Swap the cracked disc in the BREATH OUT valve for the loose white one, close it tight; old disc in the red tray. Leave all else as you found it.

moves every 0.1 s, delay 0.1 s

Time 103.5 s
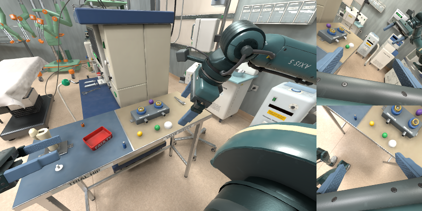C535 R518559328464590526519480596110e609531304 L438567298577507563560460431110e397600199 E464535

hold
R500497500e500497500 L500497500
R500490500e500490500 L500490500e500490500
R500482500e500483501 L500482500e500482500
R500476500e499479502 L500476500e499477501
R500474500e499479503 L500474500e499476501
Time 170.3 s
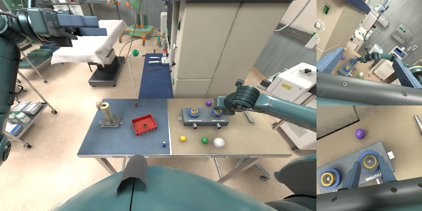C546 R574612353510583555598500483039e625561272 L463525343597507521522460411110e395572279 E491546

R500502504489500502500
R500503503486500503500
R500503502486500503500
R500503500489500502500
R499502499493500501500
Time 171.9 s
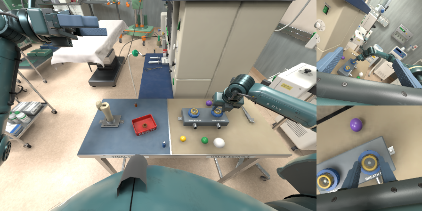C546 R575616355506594534598500482043e620565279 L463525343597507521522460411110e395572279 E491546

hold
hold
hold
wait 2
R500503500494495500500
R501506499487491500500
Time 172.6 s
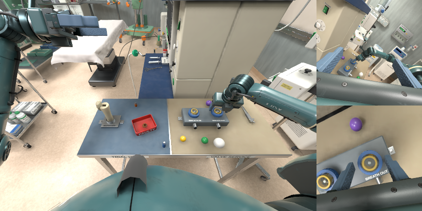C546 R575616355506594533598500482067e620565279 L463525343597507521522460411110e395572279 E491546

R500508499483489501500
R500507499483488501500
R500506500484488502500
R500505500485485502500
R500504500490472501500
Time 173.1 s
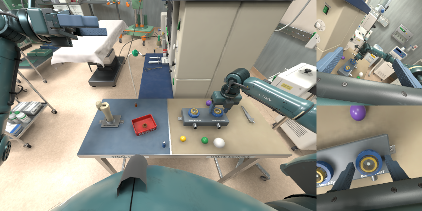C546 R575620355501600508600499502067e614568287 L463525343597507521522460411110e395572279 E491546

R500502500496458500500
R500500499500451500500
R501499500500449501500
R500500500500449501500
R500500500499448501500
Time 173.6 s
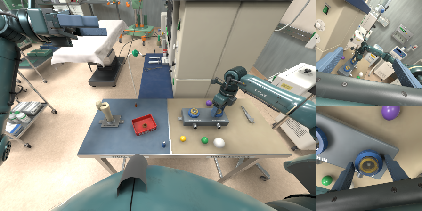C546 R575621355500600500574500567067e612566290 L463525343597507521522460411110e395572279 E491546

R500500500499448501500
R500499501499452501500
R500500500500469501500
R500500500500488500500
R500500500500498500500
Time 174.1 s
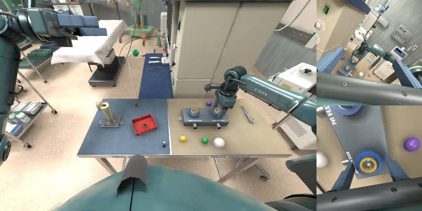C546 R575621355500600500502500600067e613565290 L463525343597507521522460411110e395572279 E491546

R500500500500500500485
hold
hold
hold
hold
hold
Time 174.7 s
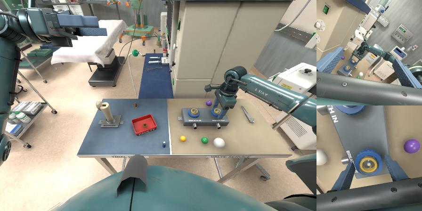C546 R575621355500600500500500600063e613565290 L463525343597507521522460411110e395572279 E491546

hold
R500500501500500500494
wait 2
R500501501501523500500
R500501501501545499500
R500501501501555499500
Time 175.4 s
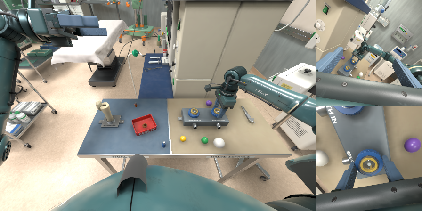C546 R575621354500600500511500599055e613565290 L463525343597507521522460411110e395572279 E491546

R500501501501555498500
R500501501502556498500
R500501501502556498500
R500501501502556498500
R500501501501556497500
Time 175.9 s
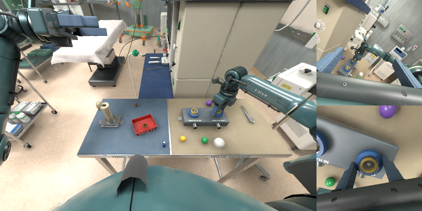C546 R575621354499600499589501546055e612567289 L463525343597507521522460411110e395572279 E491546

R501502501501556497500
R501502501500556497500
R501502501500556497500
R501502501500555497500
R501502501500556498500
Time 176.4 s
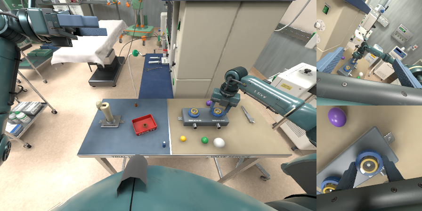C546 R575621355499600500587501450055e611570289 L463525343597507521522460411110e395572279 E491546

R501502501500556498500
R501502500500556498500
R501502500499556498500
R501502500500557499500
R501502500500553499512
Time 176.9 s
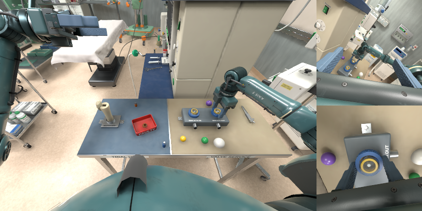C546 R575621355500600500505500400055e610573288 L463525343597507521522460411110e395572279 E491546

R501502500499534499500
hold
hold
R500500500500496500500
R500500500500477500500
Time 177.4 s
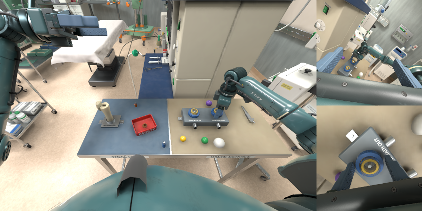C546 R575621355500600500456500410067e609575288 L463525343597507521522460411110e395572279 E491546

R500500500500456501500
R500499500500444501500
R500499500500442501500
R500500500499442501500
R500500500499442501500
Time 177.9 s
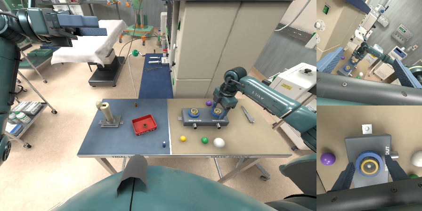C546 R575621355500600500527500404067e610572289 L463525343597507521522460411110e395572279 E491546

R501500500499442501500
R500500500499442502500
R500500501500442502500
R500500500500442501500
R500499500500442501500
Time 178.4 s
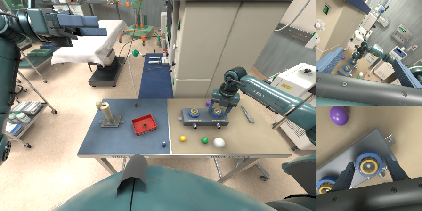C546 R575622355500600500597500475067e612569289 L463525343597507521522460411110e395572279 E491546

R500499500499441501500
R500500500499442501500
R500500501499442501500
R500500500499442501500
R500500500499442501500
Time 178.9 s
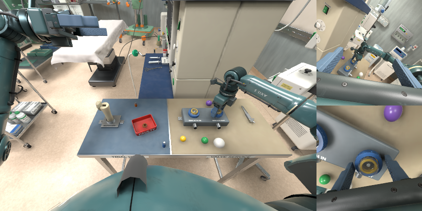C546 R575621355500600500570500571067e612566290 L463525343597507521522460411110e395572279 E491546

R500500500499442501500
R500500500499442501500
R500500500499443502500
R500500500499442502500
R501500500499442501500
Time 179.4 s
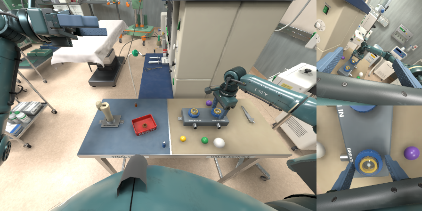C546 R575621355500600500474500597067e613564290 L463525343597507521522460411110e395572279 E491546

R500499501500442501500
R500500500500442501500
R500500500499446501500
R500500500499465500500
R500500500500486500500
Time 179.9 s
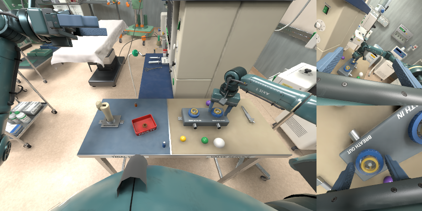C546 R575621355500600500404500528067e614562290 L463525343597507521522460411110e395572279 E491546

R500500500
R500500500500500500484
hold
hold
hold
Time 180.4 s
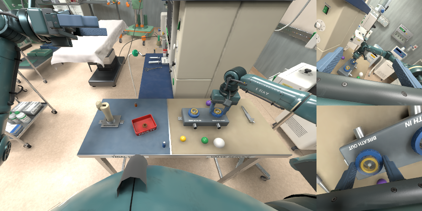C546 R575621355500600500401500515056e613562291 L463525343597507521522460411110e395572279 E491546

hold
R501500500500500500494
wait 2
R501500500500524500500
R501500500500547499500
R501500500501557499500
R500500500501558499500
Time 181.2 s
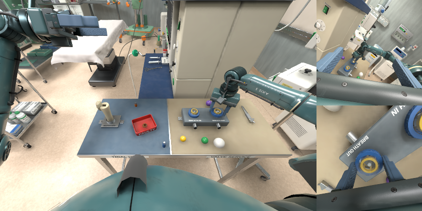C546 R575621355499600500416500555056e613562291 L463525343597507521522460411110e395572279 E491546

R500500500501558498500
R500500500500558498500
R500500500500558498500
R500500500500558499500
R500500501500558499500
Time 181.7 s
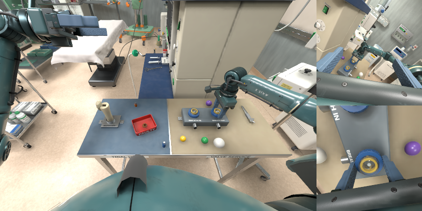C546 R575622354500600500505500600056e613564290 L463525343597507521522460411110e395572279 E491546

R500500501501558499500
R500500501501558499500
R500500501501558498500
R500500502501558498500
R500500502501558498500
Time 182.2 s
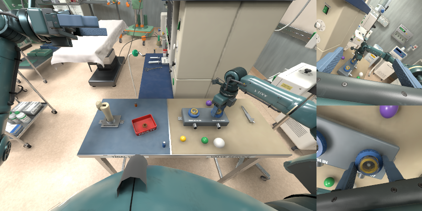C546 R575622354499600499589501546056e612566290 L463525343597507521522460411110e395572279 E491546

R500500502502558498500
R501501502502559497500
R501500502501558497500
R501500502501559497500
R501500501500558497500
